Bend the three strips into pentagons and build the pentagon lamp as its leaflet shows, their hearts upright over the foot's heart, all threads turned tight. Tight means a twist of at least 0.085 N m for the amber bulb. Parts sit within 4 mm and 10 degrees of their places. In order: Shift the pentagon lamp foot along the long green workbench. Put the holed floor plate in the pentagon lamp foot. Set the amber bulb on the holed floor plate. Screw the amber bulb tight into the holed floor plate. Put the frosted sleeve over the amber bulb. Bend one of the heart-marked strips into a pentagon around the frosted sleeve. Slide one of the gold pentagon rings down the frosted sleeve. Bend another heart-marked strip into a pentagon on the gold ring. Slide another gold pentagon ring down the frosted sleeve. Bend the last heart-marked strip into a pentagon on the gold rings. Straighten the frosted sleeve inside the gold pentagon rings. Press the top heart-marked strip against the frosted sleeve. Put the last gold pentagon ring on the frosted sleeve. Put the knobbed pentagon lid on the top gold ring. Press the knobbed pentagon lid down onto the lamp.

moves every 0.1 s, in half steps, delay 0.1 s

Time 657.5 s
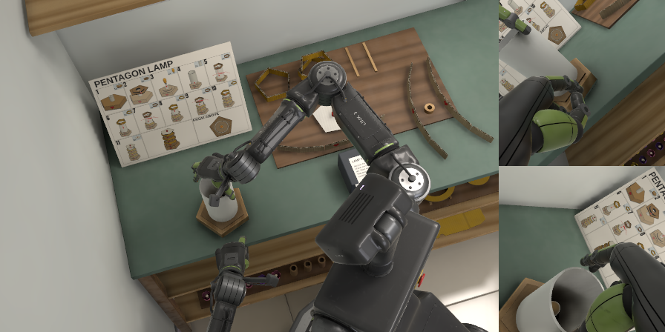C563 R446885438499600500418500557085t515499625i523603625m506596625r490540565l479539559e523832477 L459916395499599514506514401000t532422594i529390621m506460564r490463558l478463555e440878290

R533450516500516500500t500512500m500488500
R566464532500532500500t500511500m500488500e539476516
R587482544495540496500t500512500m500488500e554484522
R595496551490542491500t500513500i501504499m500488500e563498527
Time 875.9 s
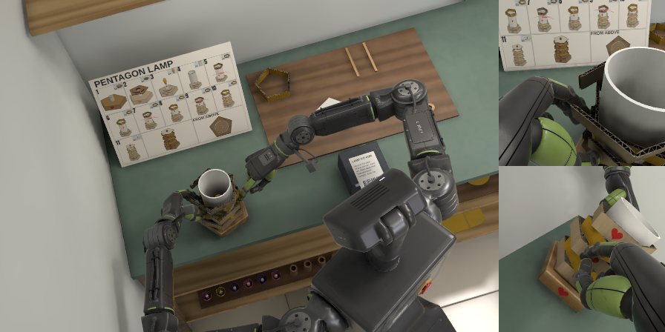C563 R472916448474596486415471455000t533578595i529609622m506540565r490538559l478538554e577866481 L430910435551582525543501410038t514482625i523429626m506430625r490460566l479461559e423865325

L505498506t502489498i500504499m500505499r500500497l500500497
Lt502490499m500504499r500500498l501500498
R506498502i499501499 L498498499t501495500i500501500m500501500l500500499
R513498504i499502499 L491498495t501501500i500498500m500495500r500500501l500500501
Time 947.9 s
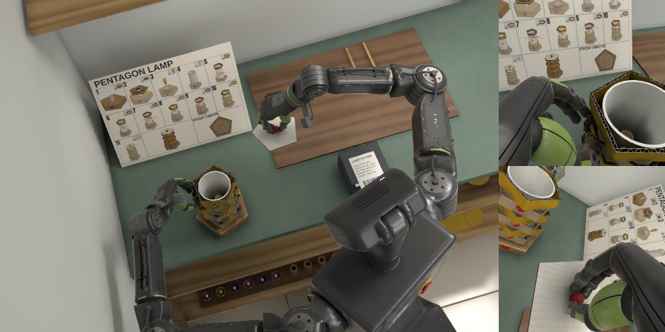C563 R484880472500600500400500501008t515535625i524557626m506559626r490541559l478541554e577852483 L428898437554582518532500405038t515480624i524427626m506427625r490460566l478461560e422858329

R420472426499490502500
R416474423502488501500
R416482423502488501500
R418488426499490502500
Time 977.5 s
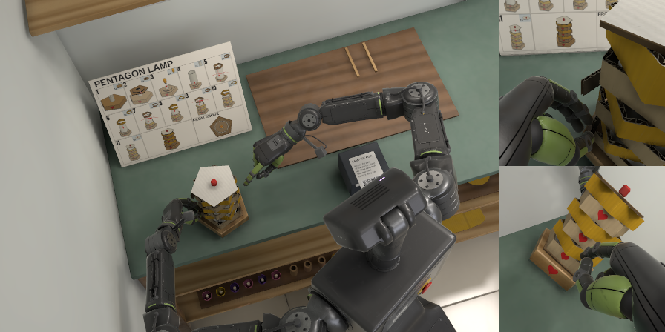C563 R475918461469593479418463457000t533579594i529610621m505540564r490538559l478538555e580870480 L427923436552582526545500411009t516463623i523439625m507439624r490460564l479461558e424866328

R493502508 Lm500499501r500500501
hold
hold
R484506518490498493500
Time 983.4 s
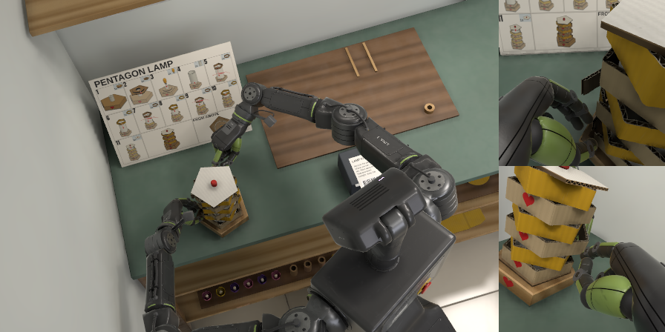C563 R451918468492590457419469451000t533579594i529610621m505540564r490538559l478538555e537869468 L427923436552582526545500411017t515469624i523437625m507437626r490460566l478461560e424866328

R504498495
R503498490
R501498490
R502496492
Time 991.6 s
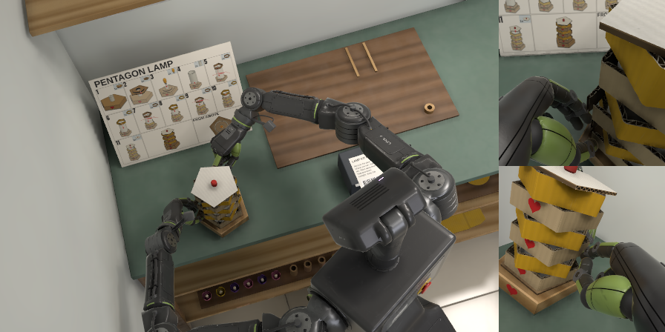C563 R451918464492590457419469451000t533579594i529610621m505540564r490538559l478538555e540870469 L428923436551582526545500411018t515469624i523437625m506437625r490460566l479461559e423864328

L508496502
hold
L504498499
hold
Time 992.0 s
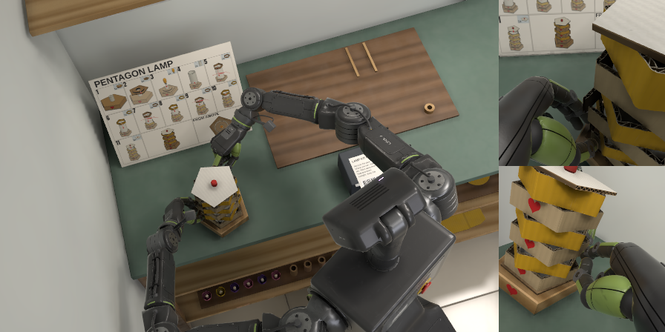C563 R451918465492590457419469451000t533579594i529610621m505540564r490538559l478538555e540870469 L428923436551582526545500411018t515469624i523437625m506437625r490460566l479461559e423864328

L504498499
hold
hold
L497498497
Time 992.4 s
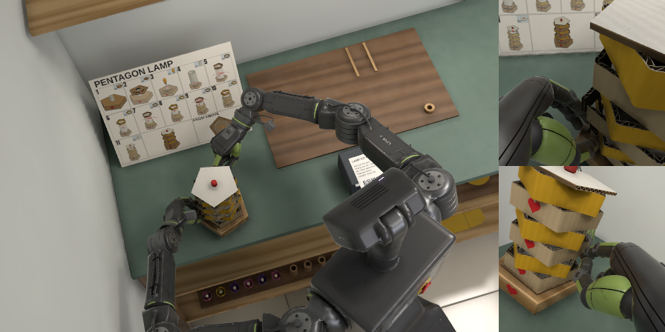C563 R451918465492590457419469451000t533579594i529610621m505540564r490538559l478538555e540870469 L429923436551582526545500411018t515469624i523437625m506437625r490460566l479461559e423864328

L489496495
L485494494
L483492495
L481482494499500502500
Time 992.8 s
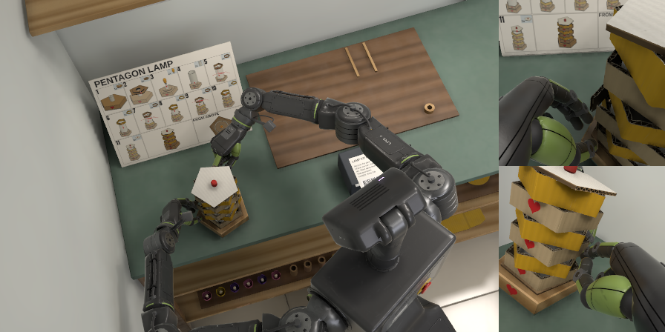C563 R451918465492590457419469451000t533579594i529610621m505540564r490538559l478538555e540870469 L424922435551582526545500411018t515469624i523437625m506437625r490460566l479461559e423864328

L483470493
L488460497
L498456499
L506462500
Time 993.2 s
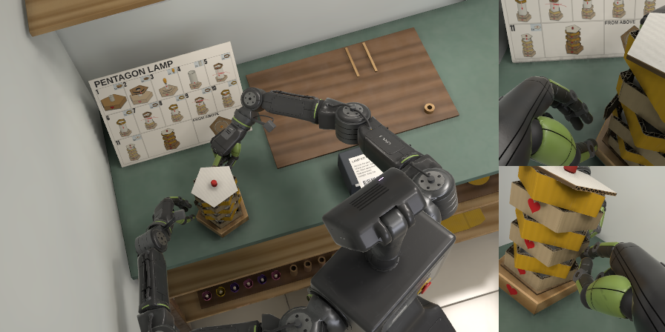C563 R451918464492590457419469451000t533579594i529610621m505540564r490538559l478538555e540870469 L422915435551582526545500411017t515469624i523437625m506437625r490460566l479461559e423861326

L510470501
L514482502e497484503
L513490504
L513496504
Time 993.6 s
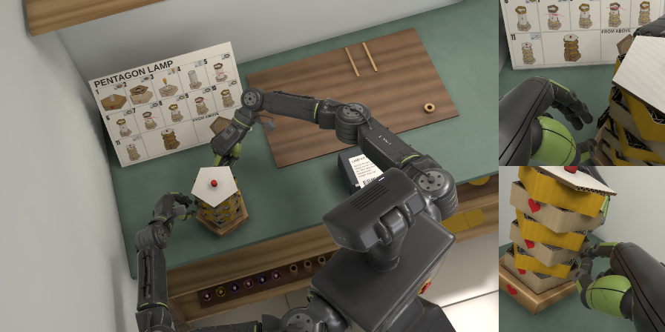C563 R451918464492590457419469451000t533579594i529610621m505540564r490538559l478538555e540870469 L424911435551582526545500411017t515469624i523437625m506437625r490460566l479461559e422858326

L516498503
L514498502
L510498501
L510498503
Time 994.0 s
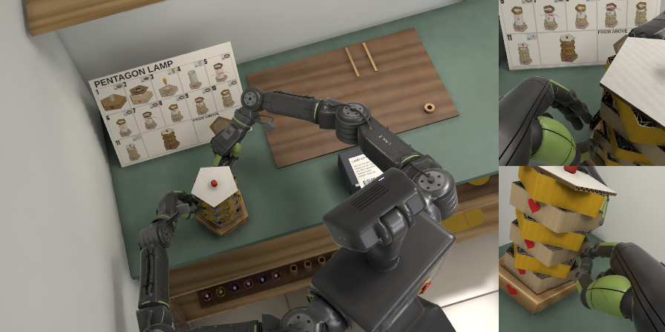C563 R451918464492590457419469451000t533579594i529610621m505540564r490538559l478538555e540870469 L427911436551582526545500411018t515469624i523437625m506437625r490460566l479461559e422858326

L510498503
L510498501
L508496500
hold
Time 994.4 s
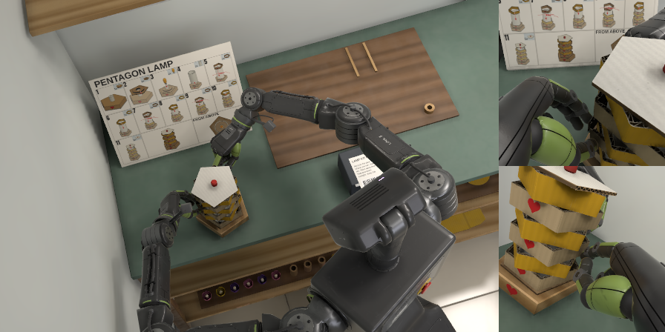C563 R451918465492590457419469451000t533579594i529610621m505540564r490538559l478538555e540870469 L428911436551582526545500411018t515469624i523437625m506437625r490460566l479461559e422858327

L504498499
hold
hold
hold
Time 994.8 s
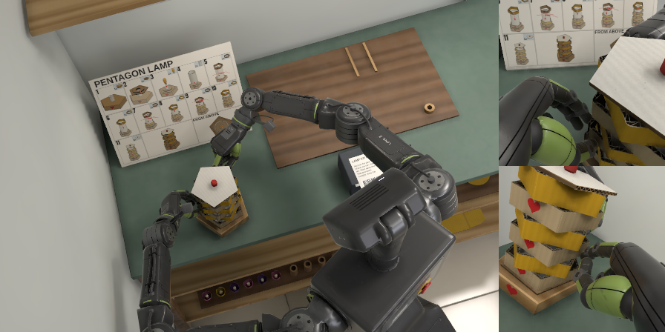C563 R451918465492590457419469451000t533579594i529610621m505540564r490538559l478538555e540870469 L428911436551582526545500411018t515469624i523437625m506437625r490460566l479461559e422858327

hold
hold
hold
L502496501
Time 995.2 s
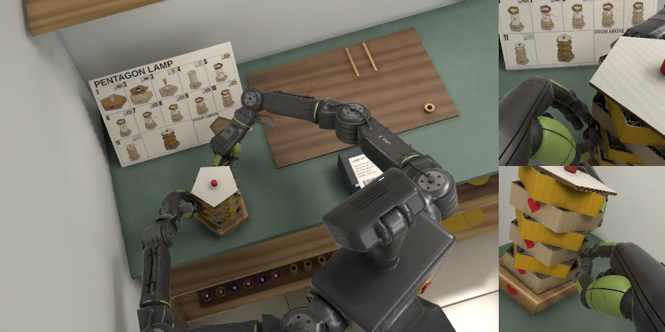C563 R451918465492590457419469451000t533579594i529610621m505540564r490538559l478538555e540870469 L428911436551582526545500411018t515469624i523437625m506437625r490460566l479461559e422858327

L500496500501500498500
L496496499
L495498496
L491498495
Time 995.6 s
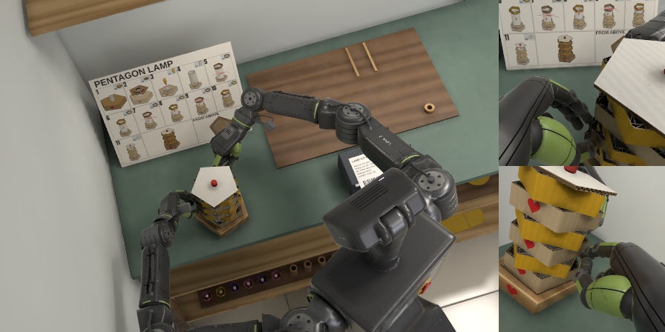C563 R451918465492590457419469451000t533579594i529610621m505540564r490538559l478538555e540870469 L427911436552582526545500411018t515469624i523437625m506437625r490460566l479461559e422858326

L489498495
L487498496
L485498495
L487498494
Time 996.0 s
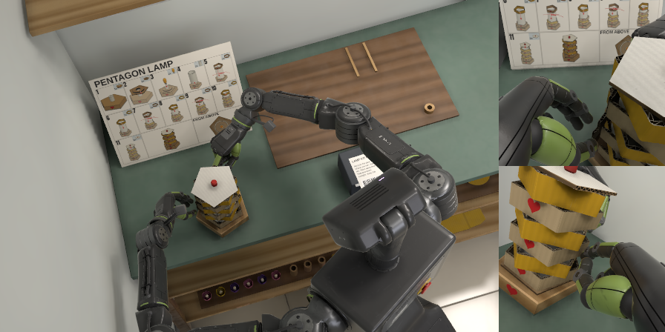C563 R451918464492590457419469451000t533579594i529610621m505540564r490538559l478538555e540870469 L424911435552582526545500411018t515469624i523437625m506437625r490460566l479461559e422859326

L489498495
hold
hold
hold
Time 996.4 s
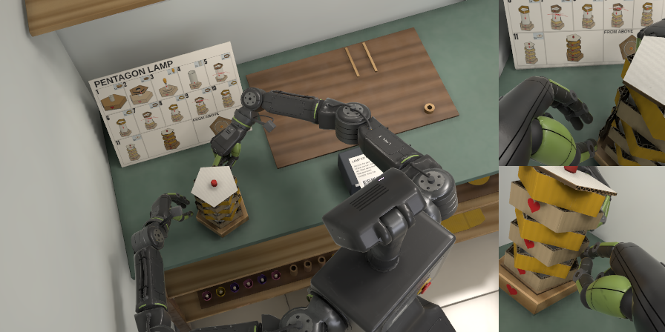C563 R451918464492590457419469451000t533579594i529610621m505540564r490538559l478538555e540870469 L422911434552582526545500411018t515469624i523437625m506437625r490460566l479461559e422859326

R502498501498498499500 L502496499499500502500
R501498504 L502498499
R502498507 L502502501
R503500511 L502506501
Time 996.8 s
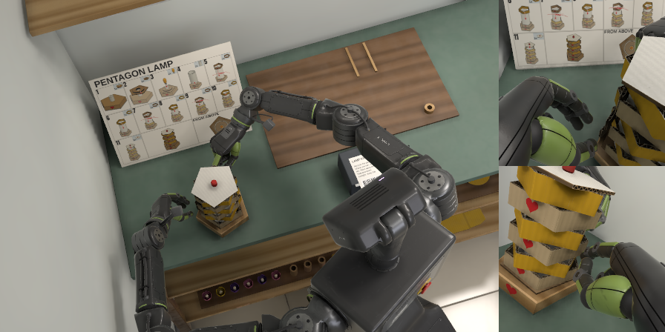C563 R451918466492590456419469451000t533579594i529610621m505540564r490538559l478538555e538870468 L422911434551582526545500411018t515469624i523437625m506437625r490460566l479461559e422859326

R503510511 L502514499
R505520512 L502522499
R504532507 L504530501
R503538503 L504534501
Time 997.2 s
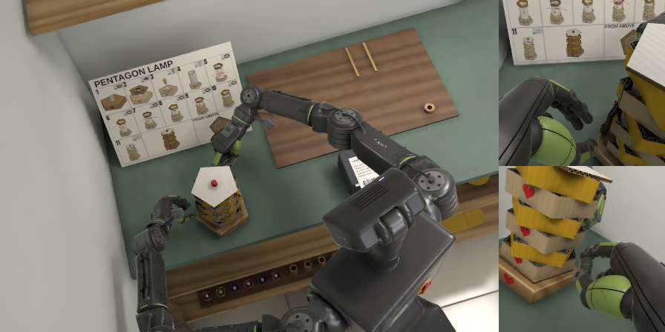C563 R450922468492590456419469451000t533579594i529610621m505540564r490538559l478538555e532870464 L422916434551582526545500411017t515469624i523437625m506437625r490460566l479461559e423862326

R505536497e450502456 L506530500
R507528492e459500461 L506524500
R504516487e491506487 L508514500
R504508487e525512516 L510506501
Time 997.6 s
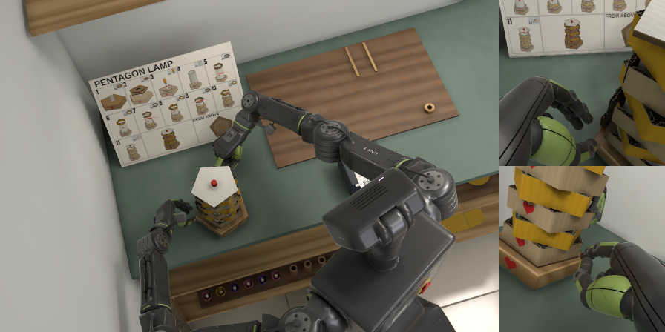C563 R450929467492590456419469450000t533579594i529610621m505540564r490538559l478538555e525871457 L423922435551582526545500410018t515469624i523437625m506437625r490460566l479461559e423865327

R505502489e533512522 L512502503
R505498489 L510498503
R503496490 L508496500
R505498491 L508498500
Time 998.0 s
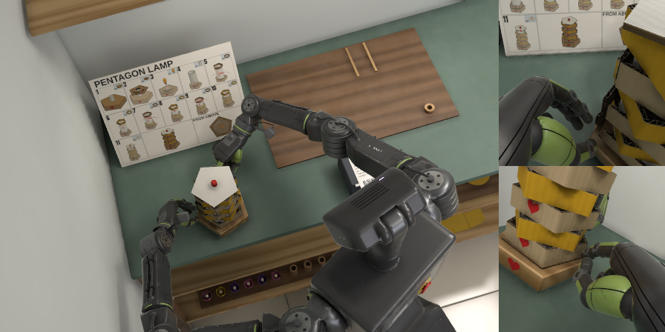C563 R450930465492590456419469450000t533579594i529610621m505540564r490538559l478538555e531873461 L424923435551582526545500410018t515469624i523437625m506437625r490460566l479461559e423865328

R504496493 L508498500
R504496495 L510496503
L510496503
L512498501
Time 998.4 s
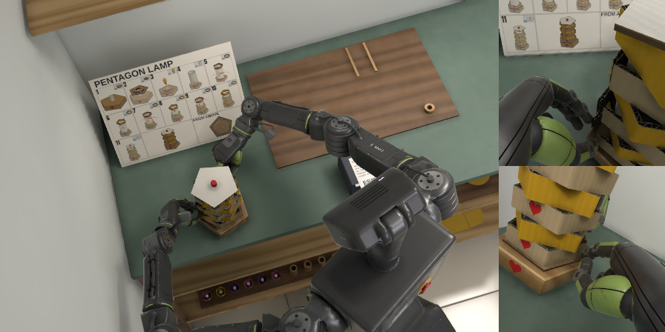C563 R450930465492590457419469450000t533579594i529610621m505540564r490538559l478538555e532874462 L425923436551582526545500411018t515469624i523437625m506437625r490460566l479461559e423865328

R505498497 L512498501
L510498501
L508496502
L508496502
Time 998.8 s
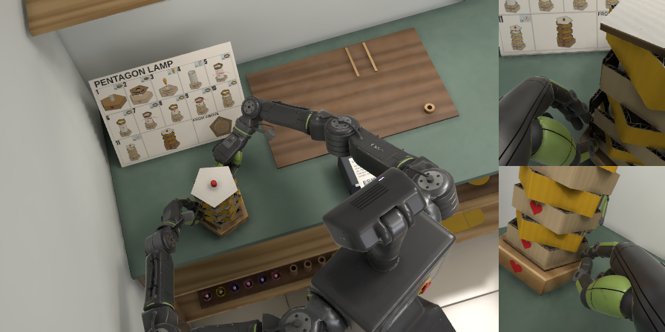C563 R450930464492590456419469451000t533579594i529610621m505540564r490538559l478538555e533874463 L427923436551582526545500411018t515469624i523437625m506437625r490460566l479461559e423864328

L508496502
L508498500
hold
hold
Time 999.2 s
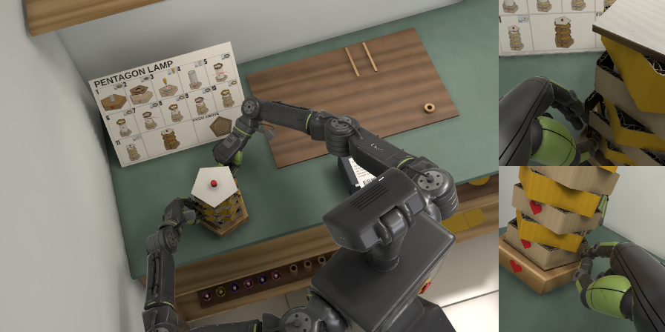C563 R450930464492590456419469451000t533579594i529610621m505540564r490538559l478538555e533874463 L428923436551582526545500410018t515469624i523437625m506437625r490460566l479461559e423864328

hold
R503496497 L504498501
R503494497501502502500
R504496499
R506498502
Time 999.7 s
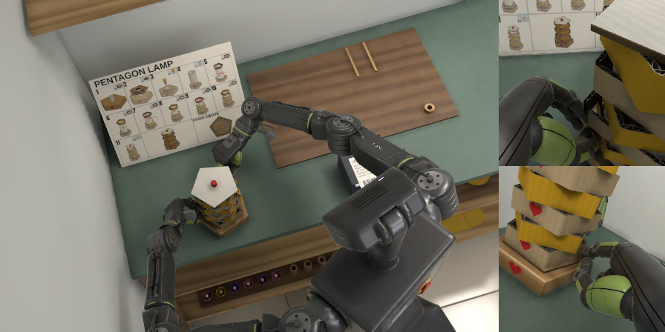C563 R450930464491590457419469451000t533579594i529610621m505540564r490538559l478538555e535874464 L428923436551582526545500411018t515469624i523437625m506437625r490460566l479461559e423864328

R504496501 L500496500
R504496501 L499496498
R503496503 L499498498
R503496503 L497498497
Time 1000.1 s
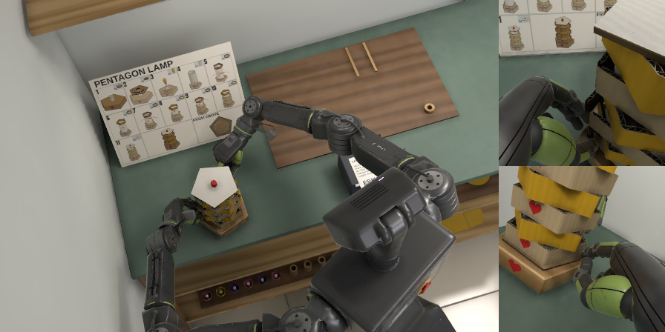C563 R450930465491590457419468451000t533579594i529610621m505540564r490538559l478538555e534874463 L428923436551582526545500411017t515469624i523437625m506437625r490460566l479461559e423864328

R503496505 L494498498
R504496507 L490498497
R505494510 L489498495
R505492510 L489498495e499496504
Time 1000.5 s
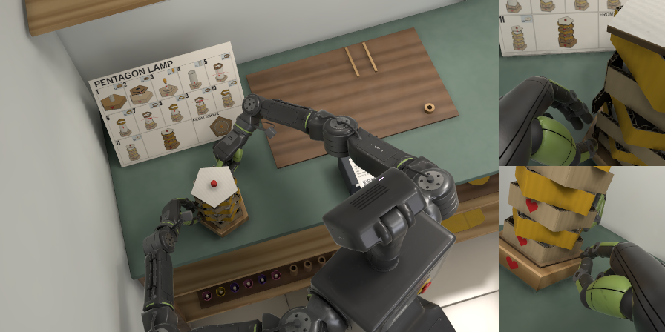C563 R450929467491590457419468451000t533579594i529610621m505540564r490538559l478538555e531873461 L425923436551582526545500411017t515469624i523437625m506437625r490460566l479461559e423865328

R506490508 L489498495
R505490504e473490484 L488496497
Re479492486
R505496497
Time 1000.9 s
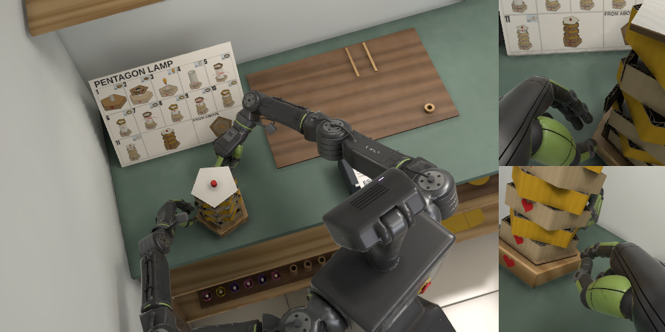C563 R450928469491590457419468451000t533579594i529610621m505540564r490538559l478538555e526871458 L423923435551582526545500411017t515469624i523437625m506437625r490460566l479461559e423864328

R507496498
hold
hold
R504456520502500499500 L499486498
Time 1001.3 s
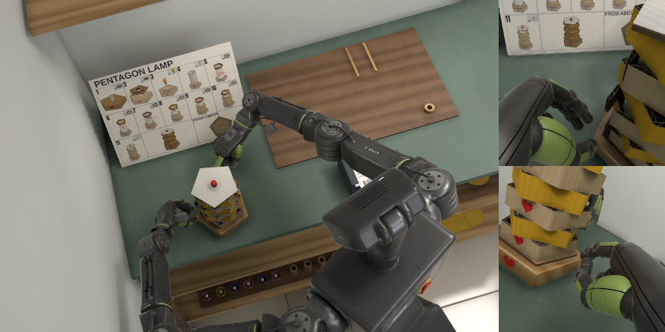C563 R451928469491590457419468451000t533579594i529610621m505540564r490538559l478538555e526871458 L423923435551582526545500411017t515469624i523437625m506437625r490460566l479461559e423864328

R506418537505502497500e510460528 L497474497
R504418528507504496500e543470550 L499474498
R508442509507504496500 L502482499
R508450500507504498500 L502486499
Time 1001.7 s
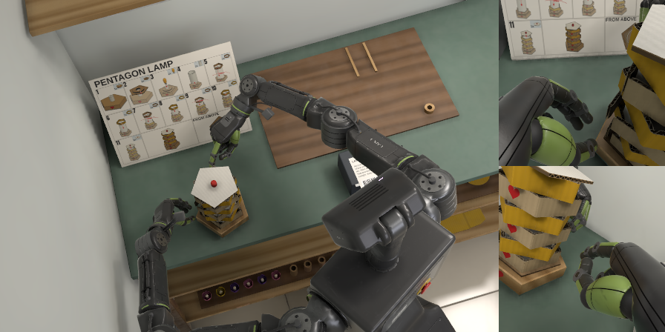C563 R451912475493592462417474451000t533579594i529610621m505540564r490538559l478538555e534865467 L422918434551582526545500411017t515469624i523437625m506437625r490460566l479461559e423862327

R504450499507504498500 L502484499
R502446499509504497500 L502484499
R503420497512504493500 L502478501
R504394495517508491500e525432522 L504472501
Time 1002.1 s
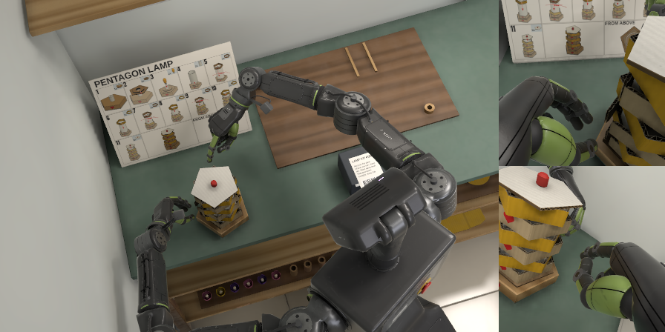C563 R451901475495595469415480452000t533579594i529610621m505540564r490538559l478538555e540858473 L422915434551582526545500411017t515469624i523437625m506437625r490460566l479461559e422861326

R506386485521510492500e527420522 L508472500
R510400472522510490500e523424513 L513478500
R515426444522510488500 L510486501
R520452418524510488500
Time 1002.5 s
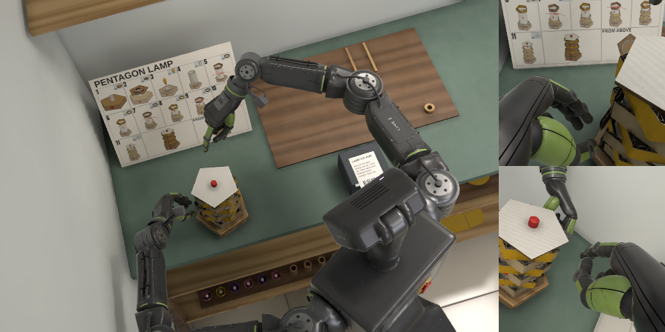C563 R453880469502599486410495457000t533579594i529610621m505540564r490538559l478538555e547841477 L423911435551582526545500411017t515469624i523437625m506437625r490460566l479461559e422858326

R522466404524510488500
R522474404524510488500e505436491
R519494422517508492500
R514512446507506496500
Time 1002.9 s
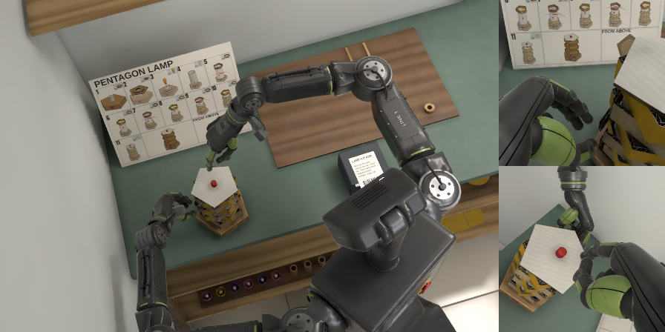C563 R458876451509600503407509464000t533579594i529610621m505540564r490538559l478538555e549829476 L423911435551582526545500411017t515469624i523437625m506437625r490460566l479461559e422859326

R508512473503502497500
hold
hold
hold
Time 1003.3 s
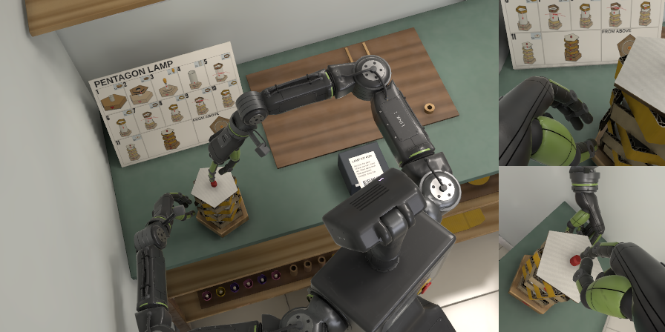C563 R459878447511599504407511465000t533579594i529610621m505540564r490538559l478538555e549829476 L423911435551582526545500411017t515469624i523437625m506437625r490460566l479461559e422859326

hold
R502500501
R502504501
R502504501
R502502501
R504502501
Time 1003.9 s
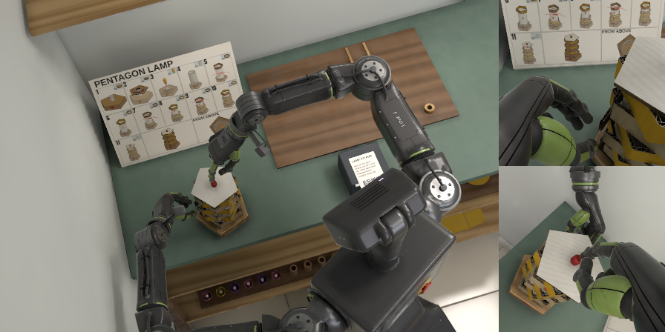C563 R458879448511599504407511465000t533579594i529610621m505540564r490538559l478538555e548829476 L423911435551582526545500411017t515469624i523437625m506437625r490460566l479461559e422859326

hold
hold
R502500499
hold
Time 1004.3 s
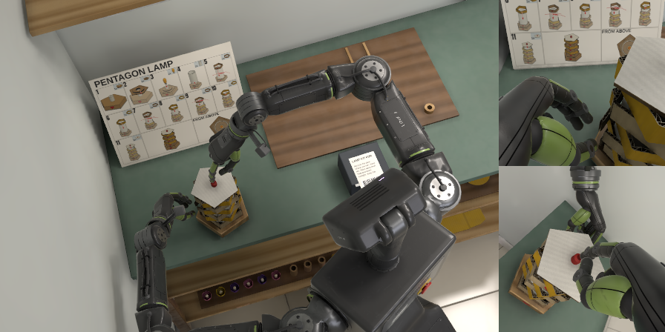C563 R459879448510599504407511465000t533579594i529610621m505540564r490538559l478538555e549830476 L423911435551582526545500411017t515469624i523437625m506437625r490460566l479461559e422859326

R502500499
R502500501
hold
R502500499
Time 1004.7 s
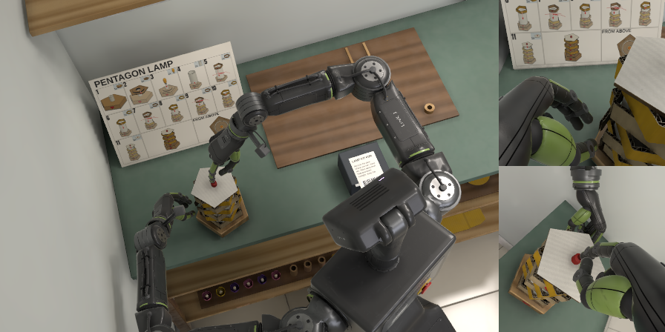C563 R458880448511599504407511465000t533579594i529610621m505540564r490538559l478538555e548830476 L423911435551582526545500411017t515469624i523437625m506437625r490460566l479461559e422859326

R504500499
R504500499
hold
R502500501
hold
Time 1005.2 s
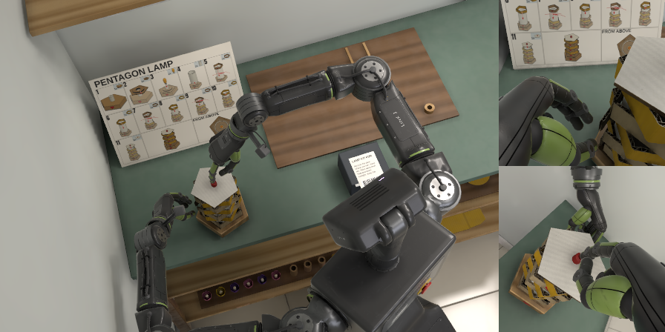C563 R458880448510599504407511465000t533579594i529610621m505540564r490538559l478538555e548830476 L423911435551582526545500411017t515469624i523437625m506437625r490460566l479461559e422859326

R502500499
R502500499
R504502499i500499500
R502498499
hold
R502498501
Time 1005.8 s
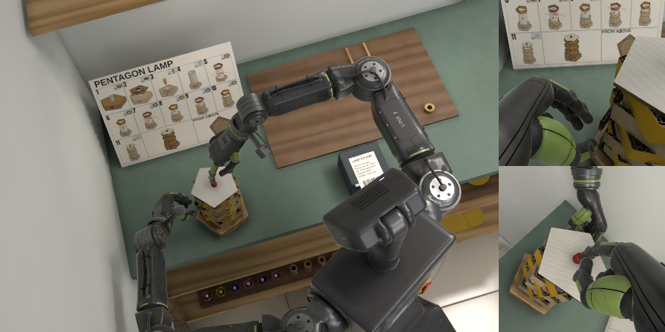C563 R458880447510599504407511465000t533579594i529610621m505540564r490538559l478538555e548830476 L423911435551582526545500411017t515469624i523437625m506437625r490460566l479461559e422859326

R504498501
hold
hold
hold
hold
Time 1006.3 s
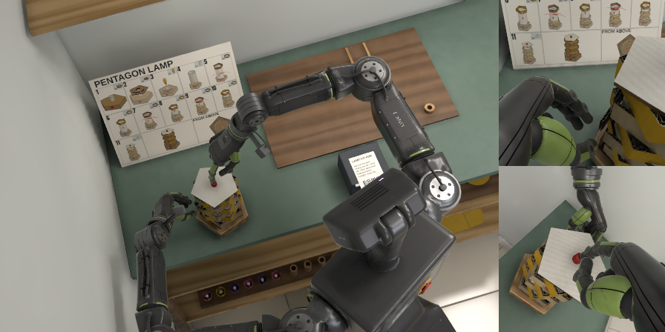C563 R458880448510599504407511465000t533579594i529610621m505540564r490538559l478538555e548830476 L423911435551582526545500411017t515469624i523437625m506437625r490460566l479461559e422859326

R502500499
hold
R504502499
R504502501i501500501
hold
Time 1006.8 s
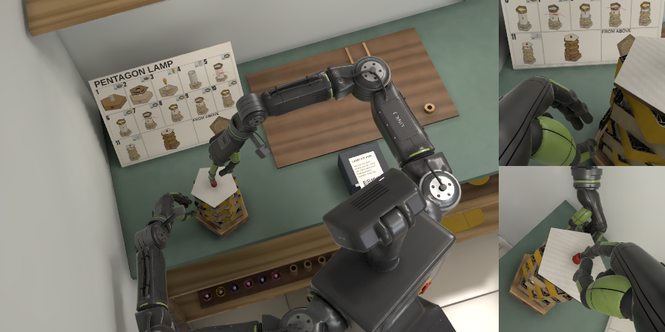C563 R458881448510599504407511465000t533579594i529610621m505540564r490538559l478538555e549831476 L423911435551582526545500411017t515469624i523437625m506437625r490460566l479461559e422859326

hold
Ri500501500
Ri500500499
Ri500499500 L504498501
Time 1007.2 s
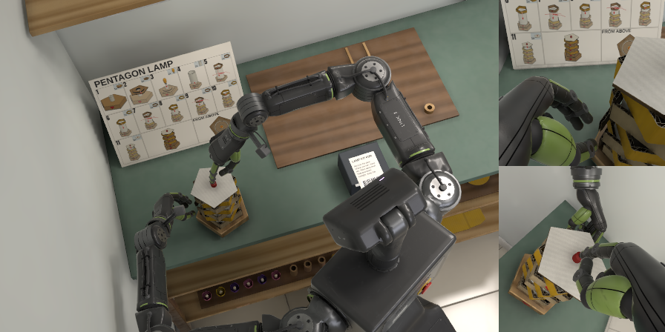C563 R458881448510599504407511465000t533579594i530612621m505540564r490538559l478538555e549831476 L423911435551582526545500411017t515469624i523437625m506437625r490460566l479461559e422859326

L508498502
Ri499498501 L512498501
R502500499 L514496502
Ri499498500 L513496504
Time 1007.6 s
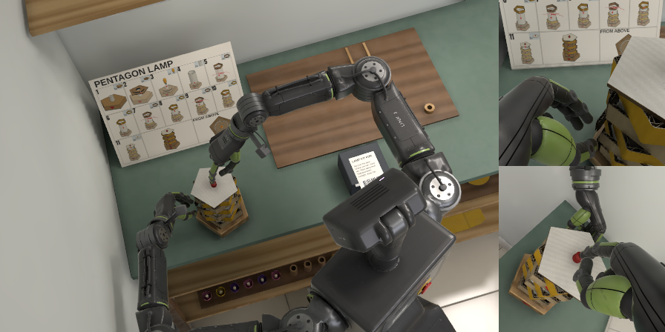C563 R458881448510599504407511465000t533579594i529611621m505540564r490538559l478538555e549831476 L425911435551582526545500411017t515469624i523437625m506437625r490460566l479461559e422858326

L512496503
Ri499498500 L510498501
L510498501
Ri499497501 L510498501
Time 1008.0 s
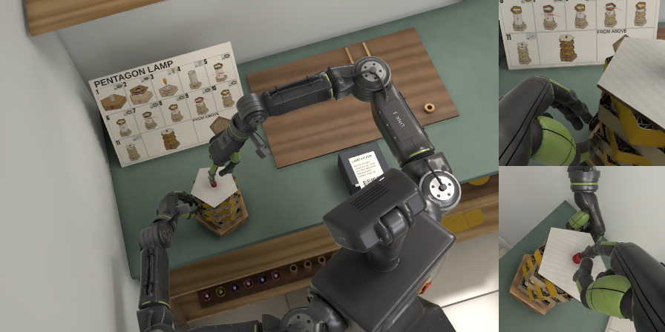C563 R458881448510599504407511464000t533579594i528610621m505540564r490538559l478538555e549831476 L427911436551582526545500411017t515469624i523437625m506437625r490460566l479461559e422858326

L510498503
Ri500497501 L508498502
Ri500496502 L508498500
hold
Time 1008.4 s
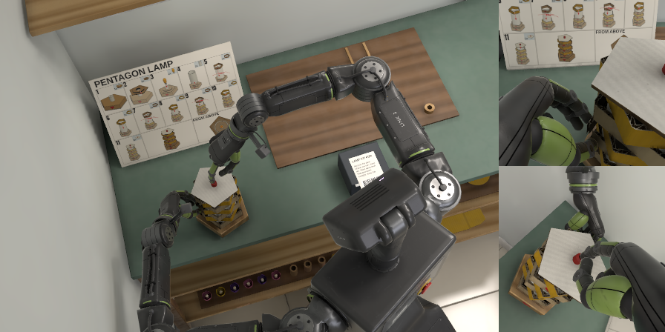C563 R458881448510599504407511464000t533579594i528610621m505540564r490538559l478538555e549831476 L428911436551582526545500411018t515469624i523437625m506437625r490460566l479461559e422858327

L506498500
Ri500498501
hold
Ri500499500 L504496501
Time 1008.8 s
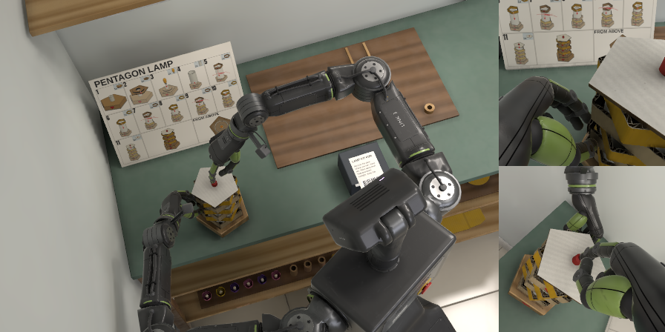C563 R458881448510599504407510465000t533579594i528609622m505540564r490538559l478538555e549831476 L428911436551582526545500411018t515469624i523437625m506437625r490460566l479461559e422858327

hold
hold
Ri501500500
hold
